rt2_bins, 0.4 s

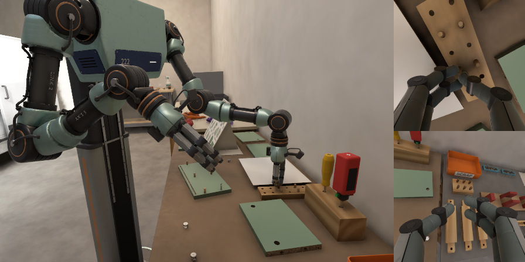R 483 -241 285, 73 12 -67, 44 -83 33, 14, tips 0 -16 145, 12 15 146, -12 15 147. L 556 189 46, 0 0 -100, -2 -100 0, 0, tips 0 7 144, 12 -9 147, -12 -2 144. Base. Camera 658 -631 458, -45 86 -25, 89 45 -4

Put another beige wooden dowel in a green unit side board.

0 128 128 128 128 128 128 226 128 128 128 128 128 128 128 128 128 128 128 166 126 129 128 254 128 128 128 128 128 128 128 128 128 128 128 128
